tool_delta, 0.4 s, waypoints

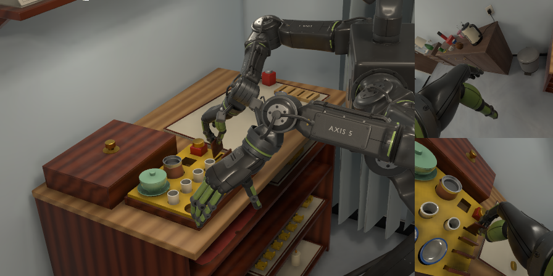R -23 847 1511, 3 99 15, -83 -6 55, 1, tips 15 39 124, 24 54 125, 6 55 125, -10 43 56, -22 41 51. L 1 653 892, 0 100 0, 98 0 21, 96, tips 15 12 123, 21 -106 124, 4 -106 125, -13 -107 122, -28 -104 102. Base. Camera 1750, -3 49 87, 100 6 0

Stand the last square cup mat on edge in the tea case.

R501499509500500500499t502519492i498491496m499492496r500500500l500500500 L500500500500500501500 B500500500
